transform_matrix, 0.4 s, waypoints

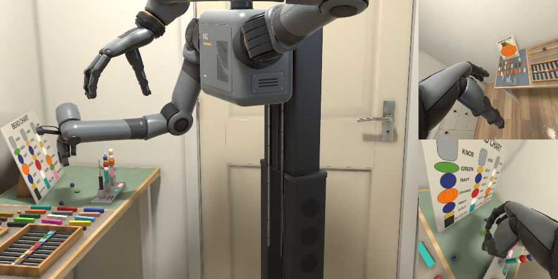R 497 -457 125, 1 -7 -100, -10 -99 7, 1, tips 18 33 107, 25 56 109, 6 45 65, -13 42 58. L 464 274 471, 6 -1 -100, -100 0 -6, 96, tips 17 13 122, 29 -106 123, 6 -107 125, -18 -107 121. Base. Camera 723 1416 639, -36 -90 -23, -93 38 -2
right matrix: 0.995 -0.103 0.014 0.497 -0.102 -0.992 -0.068 -0.457 0.021 0.067 -0.998 0.125; gripper: 0.001; thumb: 0.018 0.033 0.107; index: 0.025 0.056 0.109; middle: 0.006 0.045 0.065; ring: -0.013 0.042 0.058
left matrix: -0.002 -0.998 0.059 0.464 -1.000 0.002 -0.013 0.274 0.013 -0.059 -0.998 0.471; gripper: 0.096; thumb: 0.017 0.013 0.122; index: 0.029 -0.106 0.123; middle: 0.006 -0.107 0.125; ring: -0.018 -0.107 0.121
base: 0.000 0.000 0.000

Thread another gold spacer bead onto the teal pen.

right matrix: 1.000 0.022 0.017 0.423 0.023 -0.998 -0.065 -0.455 0.015 0.065 -0.998 0.164; thumb: 0.019 0.036 0.106; index: 0.025 0.053 0.108
left matrix: -0.003 -0.998 0.060 0.464 -1.000 0.002 -0.007 0.274 0.007 -0.060 -0.998 0.471
base: 0.000 0.000 -0.001
